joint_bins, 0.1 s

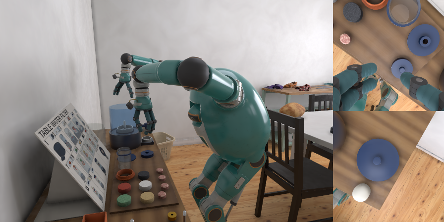R joints 119 92 -74 102 107 -90 97, 518 -324 223, 14 9 -99, 53 -85 0, 126, tips 0 -94 133, 12 93 135, -12 93 134. L joints 124 75 -83 119 -73 87 16, 438 182 154, -2 2 -100, 59 -81 -2, 31, tips 0 25 145, 12 -23 146, -12 -23 147. Torso joints 382. Base. Camera 515 1054 438, -19 -95 -23, -98 20 -2

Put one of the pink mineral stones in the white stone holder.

128 128 128 128 128 128 128 255 128 128 128 128 128 128 128 128 128 120 139 125 136 121 122 131 62 128 128 128 128 128 128 128 128 128 128 128 128 128
